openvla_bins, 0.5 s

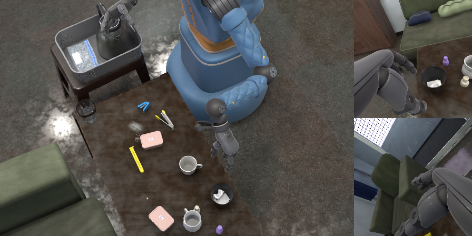R -234 -359 1874, 16 87 -47, -96 25 14, 96, tips 17 -13 122, 29 106 124, 6 107 125, -18 107 121. L 169 163 1802, -18 67 72, -72 -59 37, 40, tips 17 -7 124, 27 -85 125, 6 -44 75, -13 -40 67. Camera 1833, -4 -50 -87

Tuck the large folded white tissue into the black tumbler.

done
